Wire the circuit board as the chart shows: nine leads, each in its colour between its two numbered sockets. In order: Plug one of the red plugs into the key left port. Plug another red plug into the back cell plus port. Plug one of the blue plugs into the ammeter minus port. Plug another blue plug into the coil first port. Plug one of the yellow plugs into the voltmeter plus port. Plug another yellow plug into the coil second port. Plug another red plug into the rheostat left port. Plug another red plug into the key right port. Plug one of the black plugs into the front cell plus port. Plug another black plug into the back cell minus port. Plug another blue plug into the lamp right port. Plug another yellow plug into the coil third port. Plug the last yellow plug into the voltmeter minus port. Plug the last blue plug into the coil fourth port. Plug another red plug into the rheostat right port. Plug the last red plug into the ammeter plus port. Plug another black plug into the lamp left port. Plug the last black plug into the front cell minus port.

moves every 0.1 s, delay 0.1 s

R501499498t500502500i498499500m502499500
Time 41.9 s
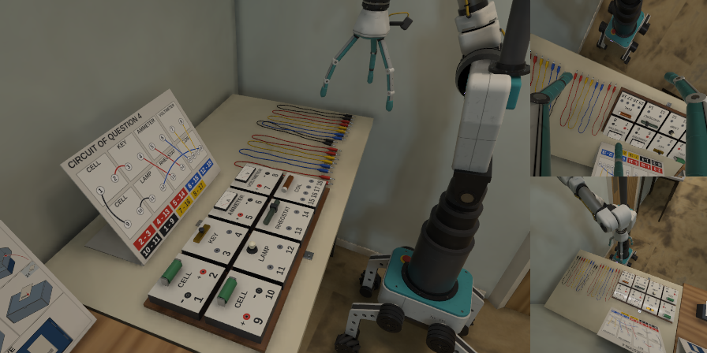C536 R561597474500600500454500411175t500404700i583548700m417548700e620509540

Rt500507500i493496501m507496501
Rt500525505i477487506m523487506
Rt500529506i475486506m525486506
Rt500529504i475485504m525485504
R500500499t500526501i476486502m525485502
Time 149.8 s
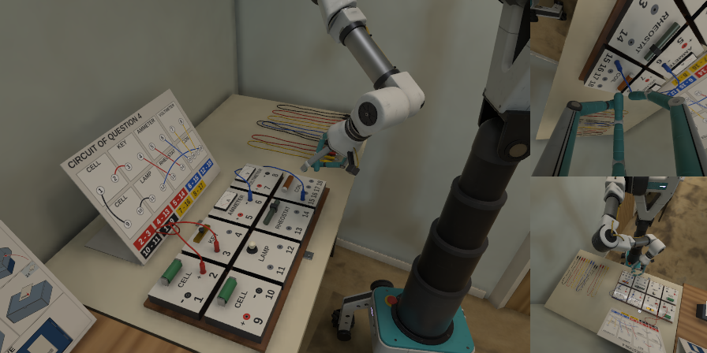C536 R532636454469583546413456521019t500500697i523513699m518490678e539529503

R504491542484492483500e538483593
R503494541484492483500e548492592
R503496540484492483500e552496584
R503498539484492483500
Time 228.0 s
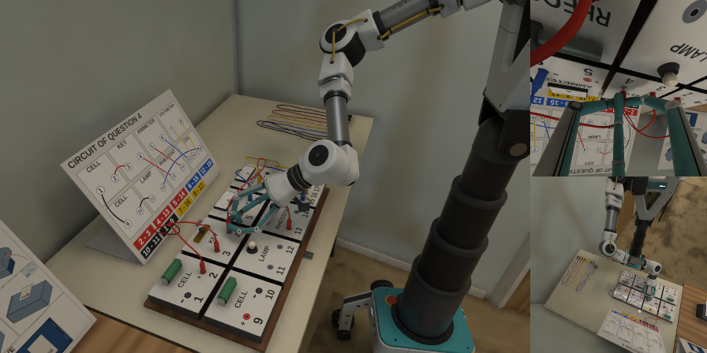C536 R478658418425565506464467413014t500497700i511512696m518490678e551574494

hold
hold
hold
Rt500502497i509505500
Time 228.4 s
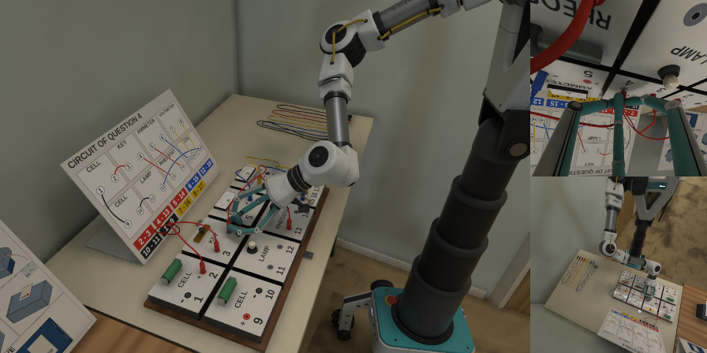C536 R478658418425565506464467413014t500497700i511512696m518490678e551574494

Rt500499497i508504499
Ri507504498
R501500498t500500498i506503499
Rt500502500i502501501
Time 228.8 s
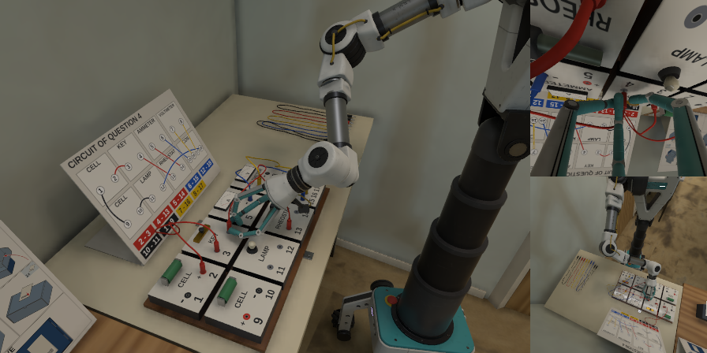C536 R478658418425566506464467413021t500496697i520517694m518490678e551574494

Ri499500502
Rt500504502
Rt500505502
hold
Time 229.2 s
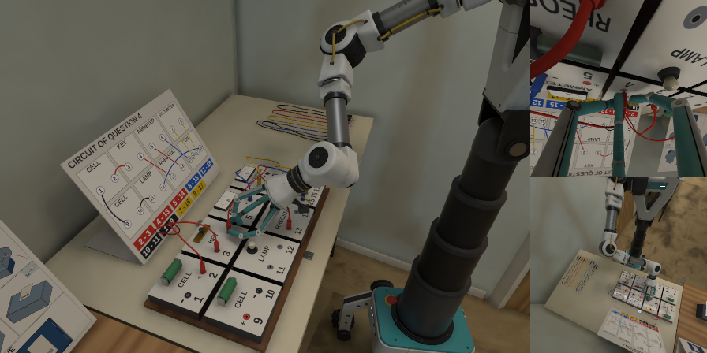C536 R478658418425566506464467413018t500499699i519517696m518490678e551574494

hold
Rt500502498
Rt500497498
Rt500495498
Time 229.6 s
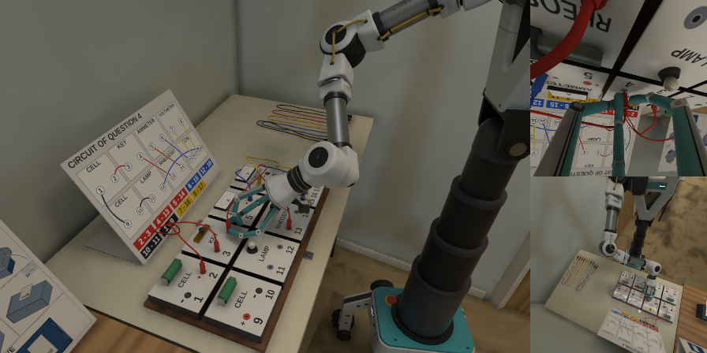C536 R478658418425566506464467413018t500499698i519517696m518490678e551574494

Rt500495498
Rt500497498
Rt500501500
Rt500503501
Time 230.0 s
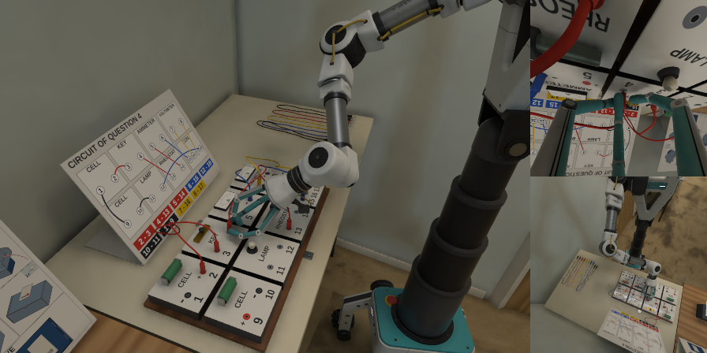C536 R478658418425566506464467413021t500495696i519517696m518490678e551574494

Rt500504501
R500497500496500499500t500505501
R500495501490500498500t500504501
R499493503485500498500t500504501
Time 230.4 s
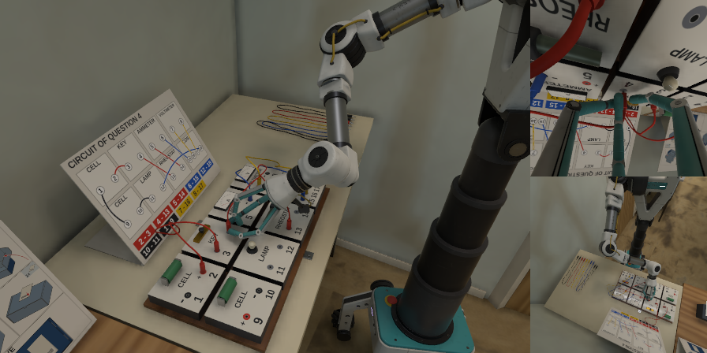C536 R478658418425566504464464414019t500499699i519517696m518490678e551574496

R499492504483499497500t500503499
R500492503482499497500t500502498
R500491501482499497500t500498498e509497531
R500493501481499497500t500496499e511499530
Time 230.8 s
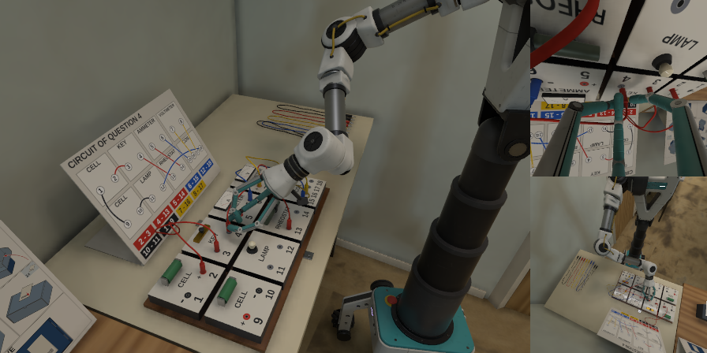C536 R478656418428568490463449422018t500500697i519517696m518490678e554573506

R500494501481499498500t500495499e512501529
R500497502485499498500t500499500e511502523
R501498501t500501501
Rt500503501
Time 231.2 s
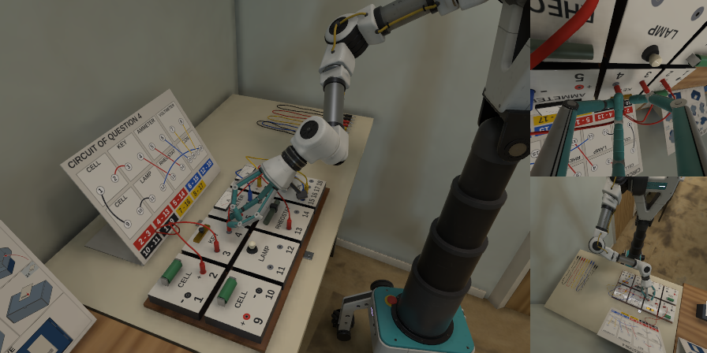C536 R477655418429567478462438432020t500497697i519517696m518490678e557574513

hold
hold
Rt500502499
hold
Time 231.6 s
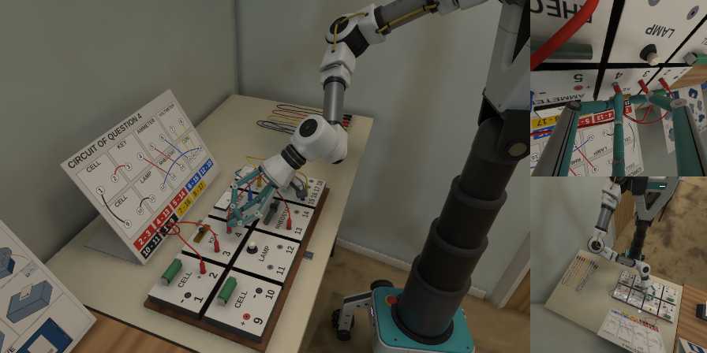C536 R477655418429567477462437432018t500499697i519517696m518490678e557574514

hold
R501500499t500499500
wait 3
Ri498493502
Ri493490498
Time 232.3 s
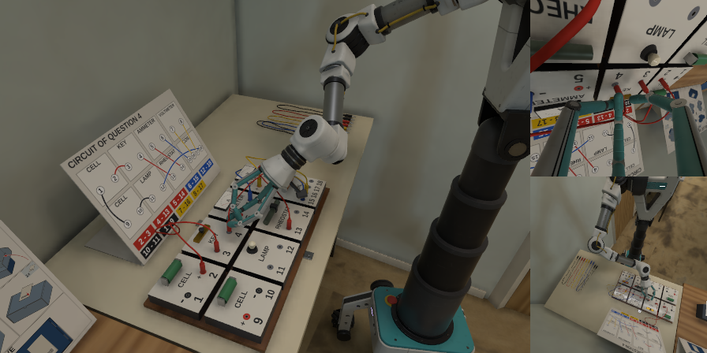C536 R477655418429567477462437432018t500498697i519516697m518490678e557574514

Ri492491497
Ri490493496
Ri492494498
Rt500501501i492494498
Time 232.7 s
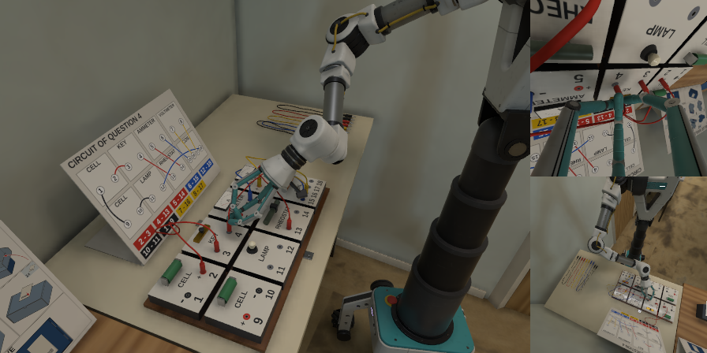C536 R477655418429567477462437432012t500497698i512507695m518490678e557574514

Rt500502501
Rt500504500
Rt500505498
Rt500505497
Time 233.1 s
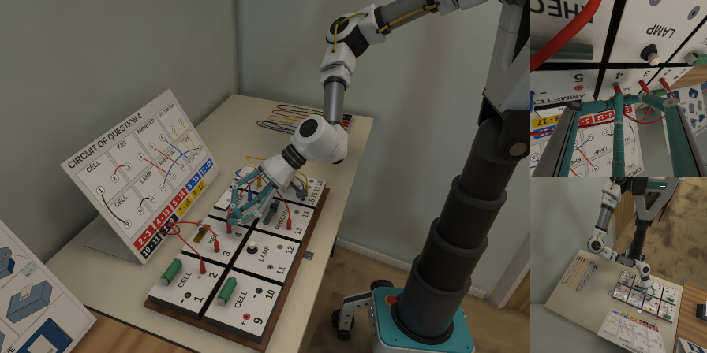C536 R477655418429567477462437432011t500498699i512507696m518490678e557574514

hold
hold
Rt500501499
hold
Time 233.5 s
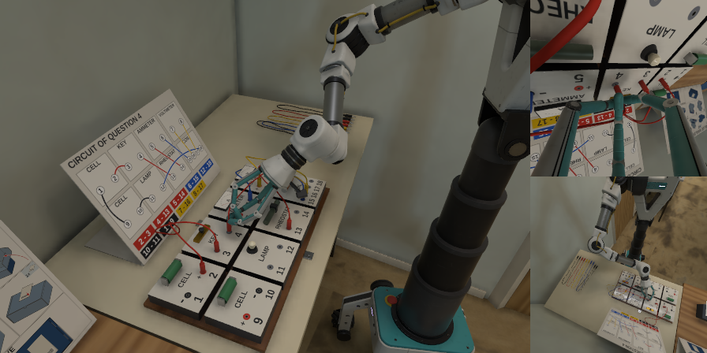C536 R477655418429567477462437432012t500498698i512507696m518490678e557574514

R500500498
Rt500504498
R499501498t500505498
R500503498t500506498
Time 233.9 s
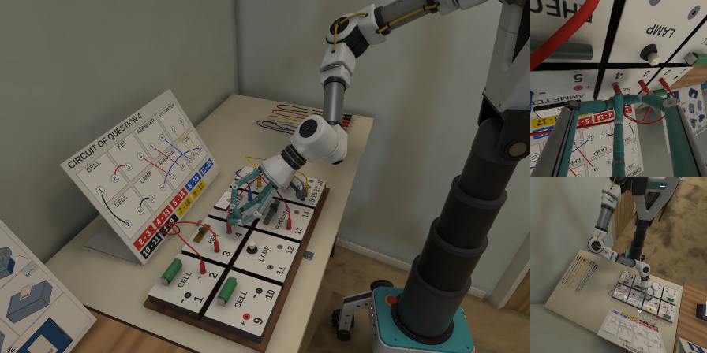C536 R477655418429567477462437432012t500498698i512507696m518490678e557574513

R500504499t500507498
R500506499
R500506499
R500507498
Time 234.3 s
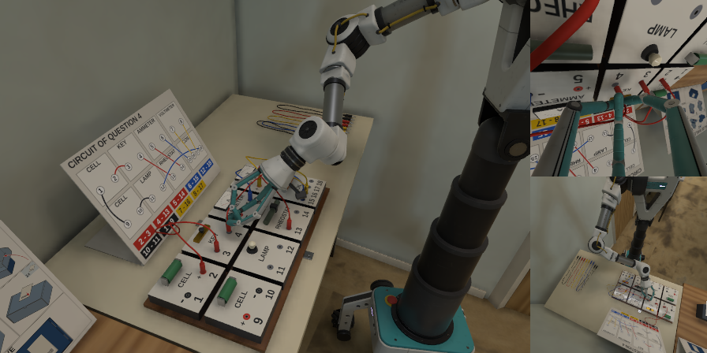C536 R477656418429567477462437432012t500501697i512510696m518490678e558575513

R501508498
R501510498t500495501
R501511498t500492502
R501512498t500489504
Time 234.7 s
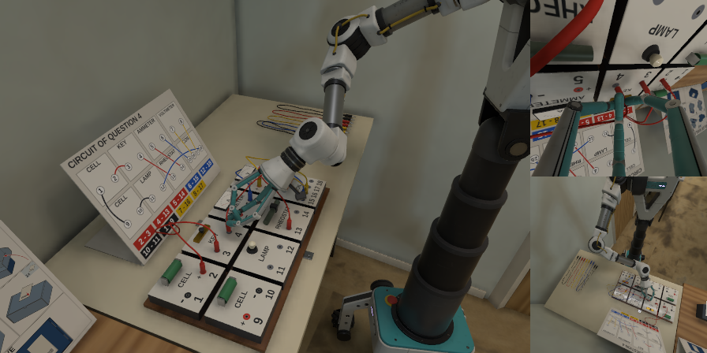C536 R477656418428566477463436433013t500502696i513511696m518490678e558575513

R501513498t500486506
R501515498t500483507
R501515498t500483507
Rt500514494
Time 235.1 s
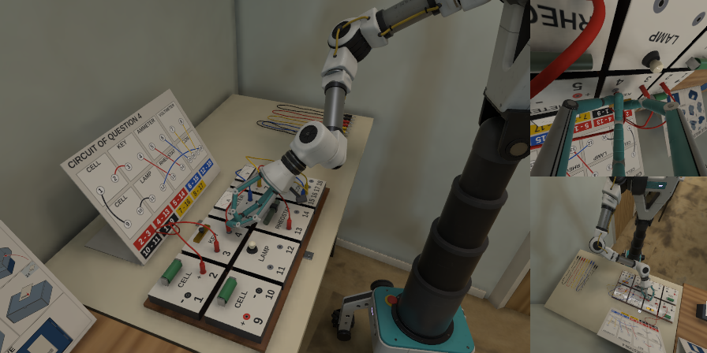C536 R477659416429566476463436432019t500485703i502511692m518490678e558577511

R499504503t500525490
R498500503t500526490
R497495501t500525489
R497487498t500523489
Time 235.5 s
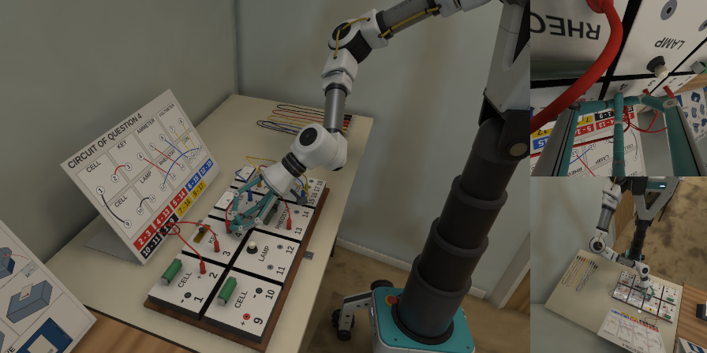C536 R478660418430568477462437432010t500500697i512507696m518490678e559577512

R497486498t500520491
R497489497
hold
hold
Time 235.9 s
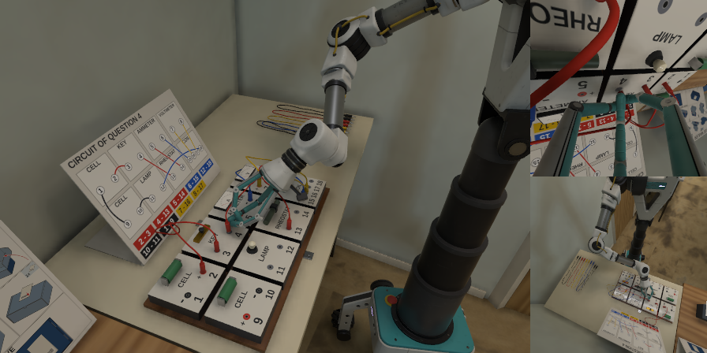C536 R478658419430567478462437432012t500507694i510502694m519493678e558576513

Rt500484507
Rt500477509
Rt500474509
Rt500497501
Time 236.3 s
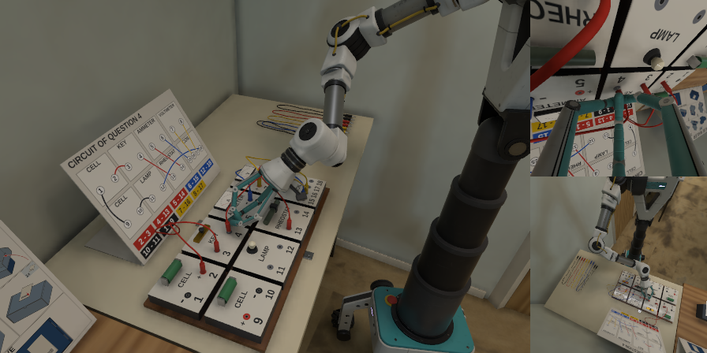C536 R477657418430567477462437432015t500485703i506498692m518489678e558576512

Rt500511496
R501499499500500500500t500514495
Rt500508497
hold
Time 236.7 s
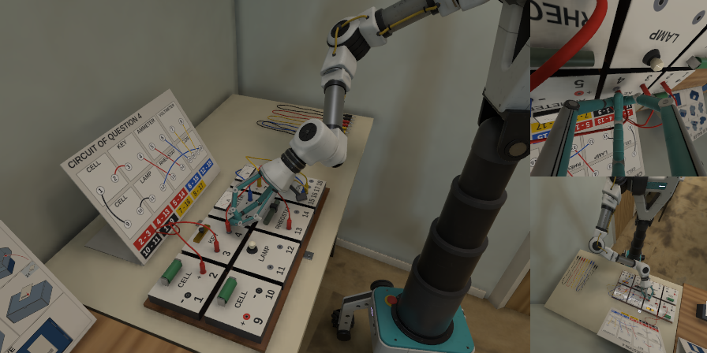C536 R478657418430567477462437432008t500494699i505499692m518489678e558576513

hold
hold
Ri504502502
Ri514508501
Ri512507500
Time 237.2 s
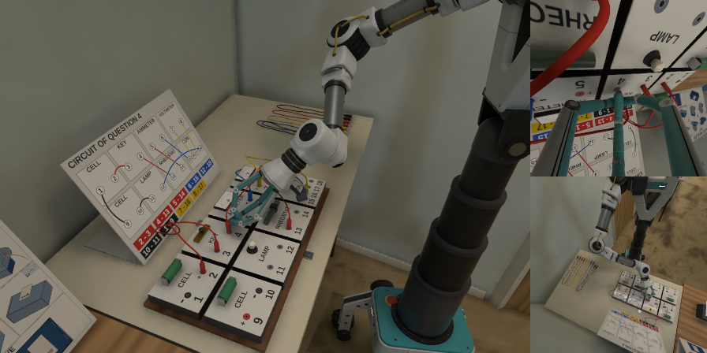C536 R478658418430567477462437432008t500495699i506500692m518489678e558576513

Ri512508499
Rt500503499i513508500
Rt500504498i507504501
Rt500505498i503501502
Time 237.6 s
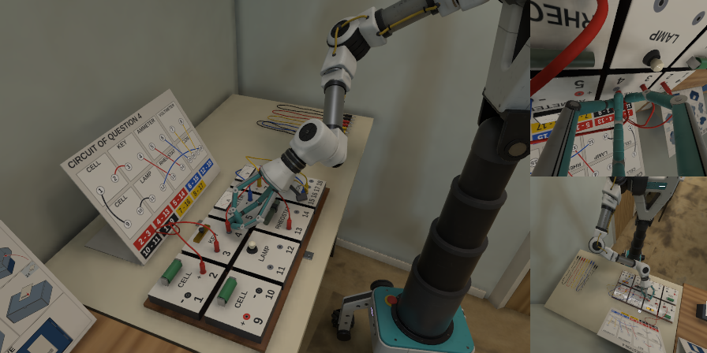C536 R478657418430567477462437432020t500497698i523511692m518489678e558576513

Rt500506498i498499501
hold
Rt500504499
hold
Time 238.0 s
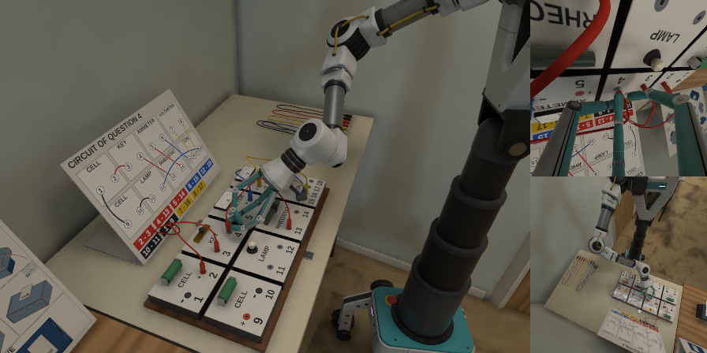C536 R478657418430567477462437432018t500499698i523510693m518490678e558576513

Rt500502500
Rt500501500
Rt500499500
R499498499t500499500
R498496499
R497494500t500500499
R496492498t500501499
R496492497t500503498
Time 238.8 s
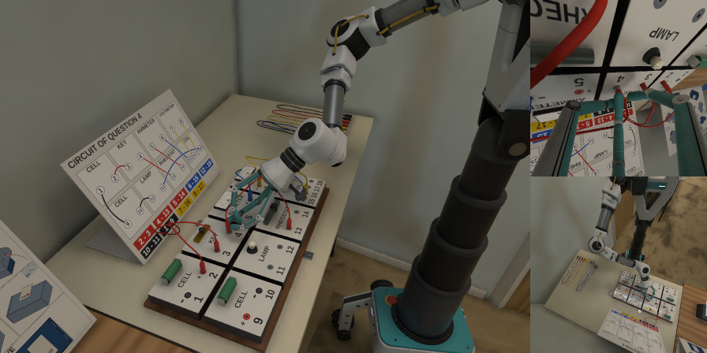C536 R477656418430567477462437432020t500497698i523510693m518490678e558575513

R497493497t500504499
R499495497t500504500
R500497498t500502501
R500498498500501500500t500500501
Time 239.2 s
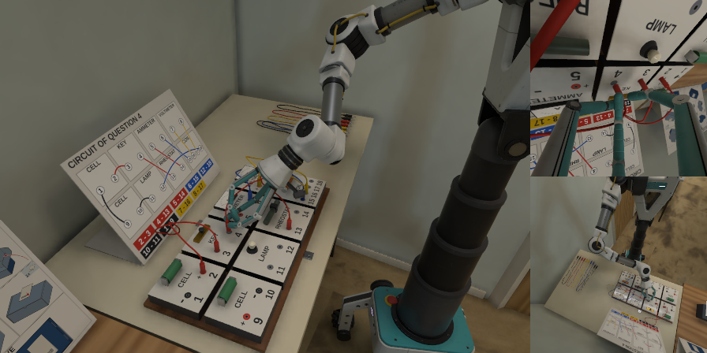C536 R476655417430567477462437432018t500500697i523510693m518490678e557574513

Rt500498501
R501499499t500496501
Rt500495500
Rt500499499
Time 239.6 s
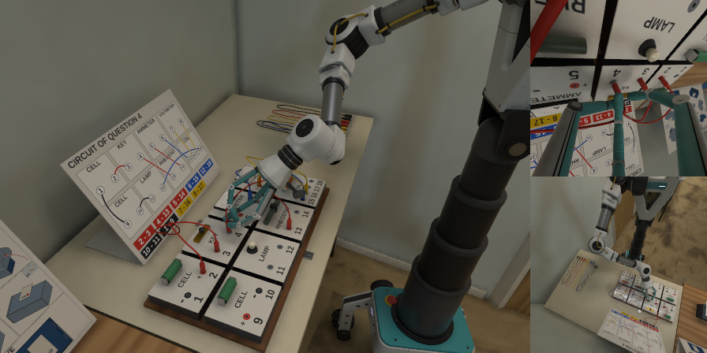C536 R476654417429567478461437433019t500498698i523510693m518490678e557574512

R502500500
R503500500t500502499i499500502
R504500500t500502500
R504500500
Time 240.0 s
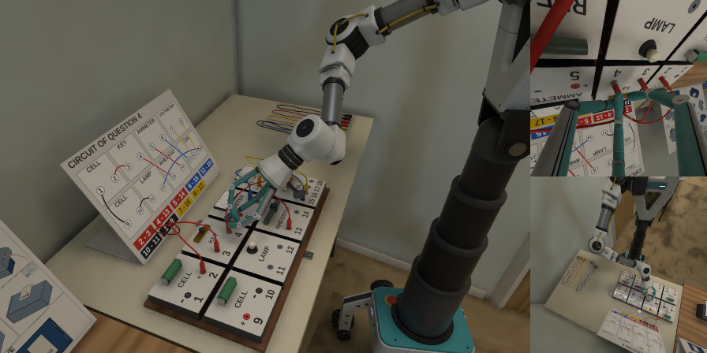C536 R476655417429567478461437433019t500498697i523510695m518490678e557575513

hold
hold
hold
hold
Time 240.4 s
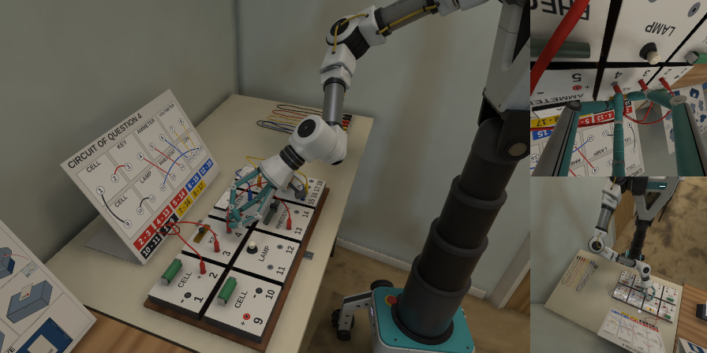C536 R477655418429567478461437433018t500499698i522510695m518490678e558575513

Ri494499502
Ri491497499
Ri491496499
Ri490495497
Ri491495498
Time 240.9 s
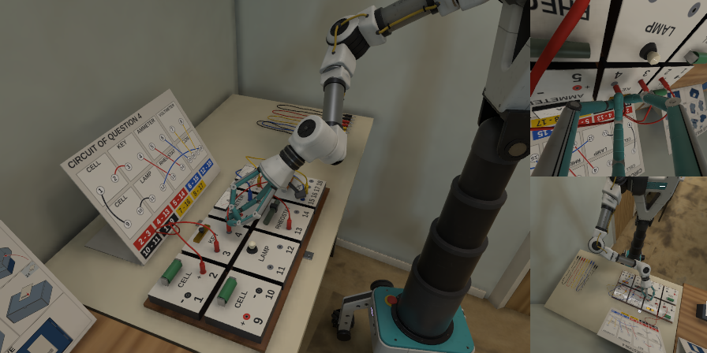C536 R477655418429567478461437433012t500499698i514507695m518490678e558575513

Rt500499500i491496498
hold
hold
Rt500501500
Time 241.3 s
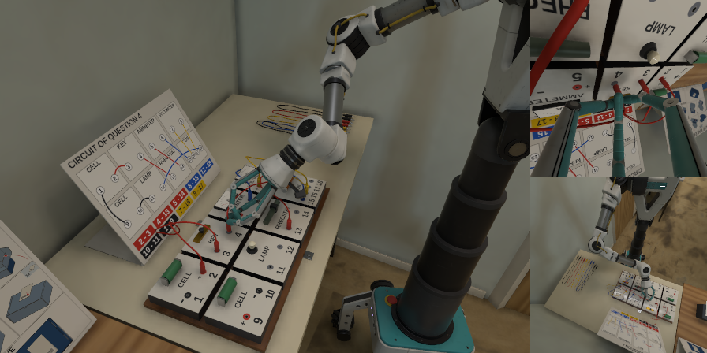C536 R477655418429567478461437433012t500498698i512506696m518490678e558575513

Rt500502500
hold
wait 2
R501502499t500501499
R501504498
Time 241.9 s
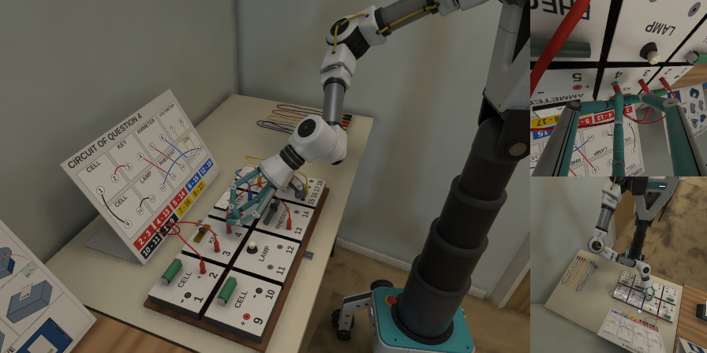C536 R477655418429567478461437432012t500498698i512507696m518490678e558575513

R501506499
R501507498t500500499
R501507499t500499500
R502508499t500498501
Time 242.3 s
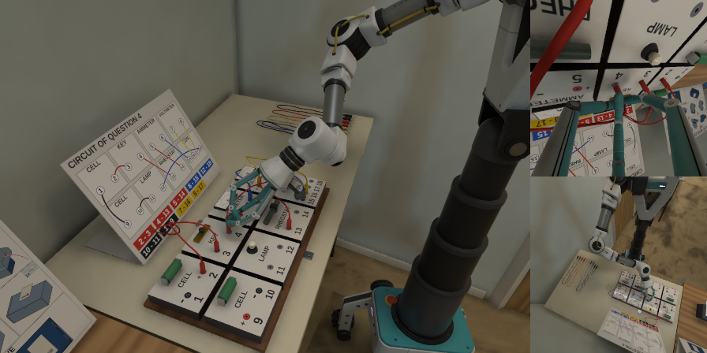C536 R476656418429567478462437433011t500500696i513509696m518490678e558576512

R502509499
R502511499
R502512498
R503513498
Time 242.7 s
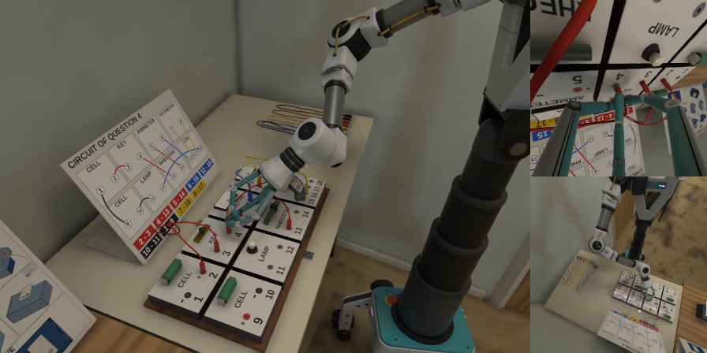C536 R476656418429566478462437433014t500502695i513511696m518491678e559576512

R503514498t500491504
R503515498t500487507
Rt500484507
Rt500481507
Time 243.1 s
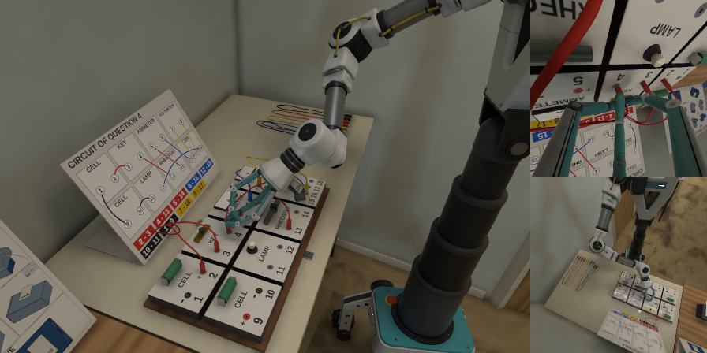C536 R476657418428566477462436433015t500504696i513512696m519491678e559577512

R502511497t500476508e499499499
R502507497
R502503498
R502501498
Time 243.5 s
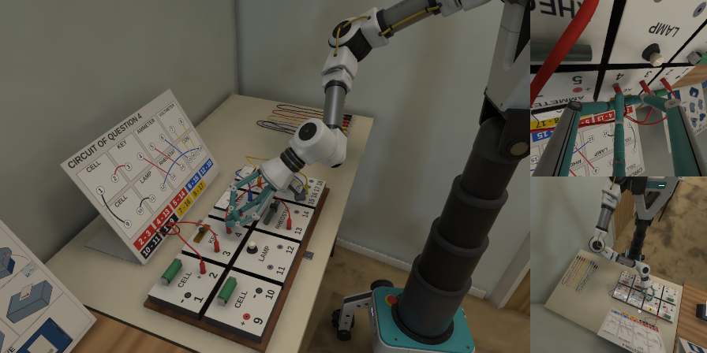C536 R476656418428566477462436433011t500500697i513509696m518490678e558576512

R502501499
Rt500502499
Rt500505497
Rt500516493
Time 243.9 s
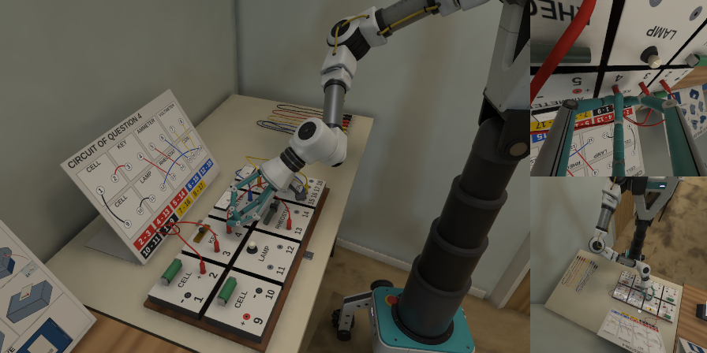C536 R477657417430567478461437432015t500491700i509508695m518490678e558576512

Rt500520492
Rt500522491
Rt500520492
Rt500516494
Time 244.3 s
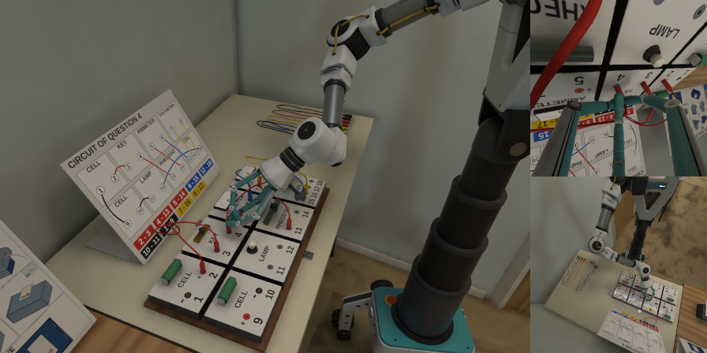C536 R477657418430567478461437432014t500504695i512510696m519491678e558575513

Rt500509498
R501499498t500504500
R501501497
R501503498
R501505498
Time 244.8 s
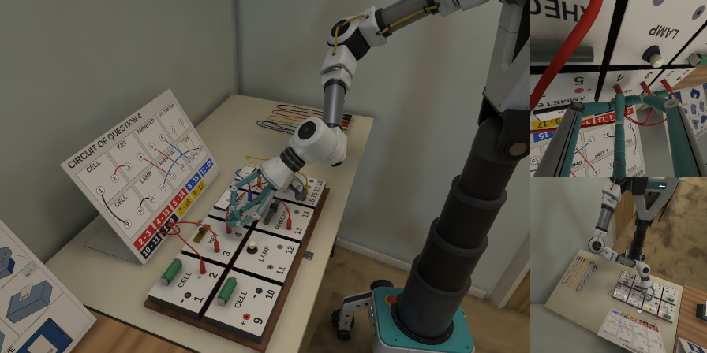C536 R477656418429567478461437433014t500504697i512510696m518491679e558576513

R501507498
R501508497
R501509497
R501510497t500488502
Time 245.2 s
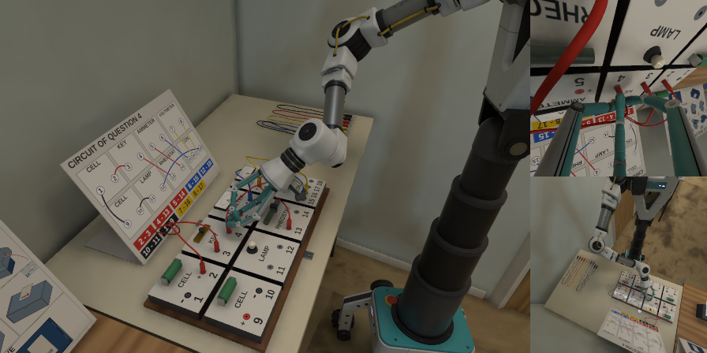C536 R477657418429567478462437433016t500506696i512512696m519492678e559576512

R501511497t500483503
R501512497t500481504
R502512498t500476508
R502514498t500478508
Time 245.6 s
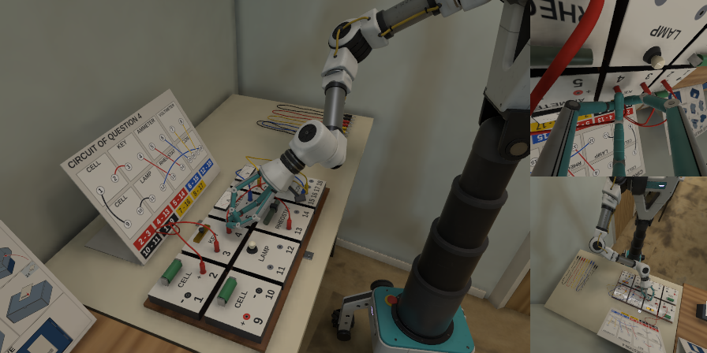C536 R476657418428566477462436433012t500501694i512509696m519490678e559577512

R502516498t500481508
R502518498
R502519498
R502519498
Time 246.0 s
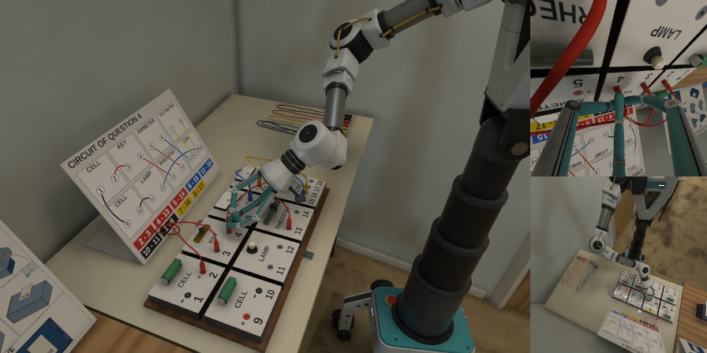C536 R477657418428566477463436433014t500503694i512510696m519490678e559578512

hold
R502514498
R502509498e498498500
R502504498
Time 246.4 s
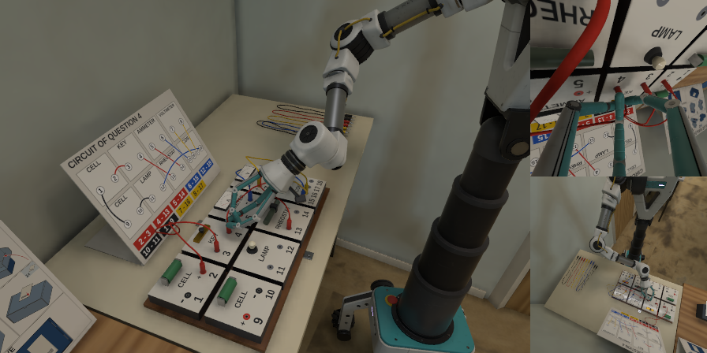C536 R477657418428566477463436433014t500503694i512510696m519490678e559577512

R502499498
R502499499
hold
R502503500501500499500t500501502
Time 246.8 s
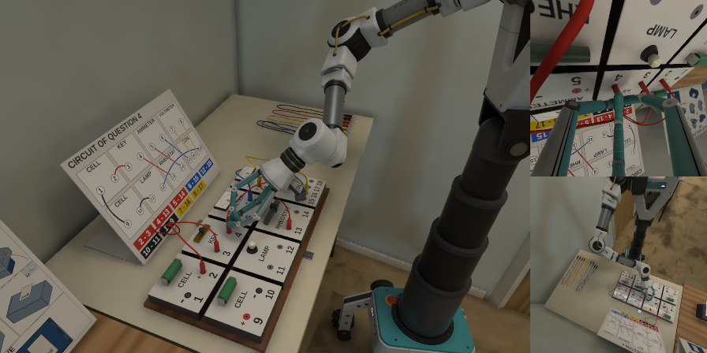C536 R477656417429567477462437433012t500496698i511506695m518490678e558576512

Rt500503501
R502504500t500505501
Rt500503500
Rt500501500i514508500
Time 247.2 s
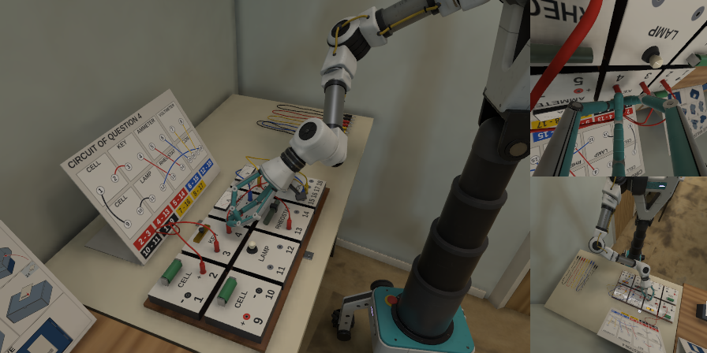C536 R477656418429567478462437432011t500501698i511509696m518490678e558576513

Rt500498499i512506499
Rt500495499i512505498
Rt500492499i506503500
Rt500491500i501501501
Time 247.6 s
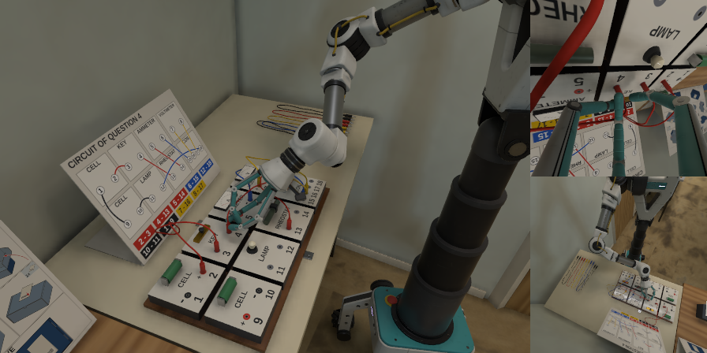C536 R477657418429567478462437432021t500498696i524515694m518489678e558576512

Rt500493501i498500501
Rt500501502i497499501
Rt500505501i499499502
Rt500506500i500499503
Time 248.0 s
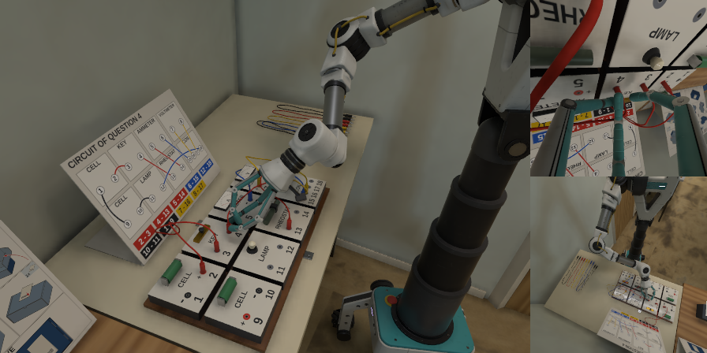C536 R477657418429567478461437432023t500494698i523515696m518489678e558576512

Rt500506499
Rt500508498
Rt500510497
Rt500510497
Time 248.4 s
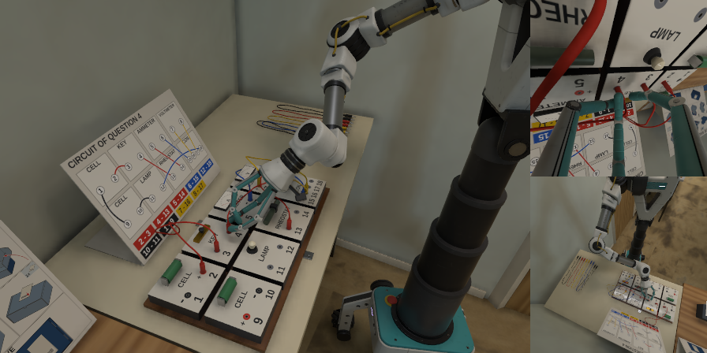C536 R477657418429567478461437432020t500501697i523514698m518490678e558576512

Rt500505498
Rt500501499
Rt500496500
R503498498t500493501
R508493501t500490502
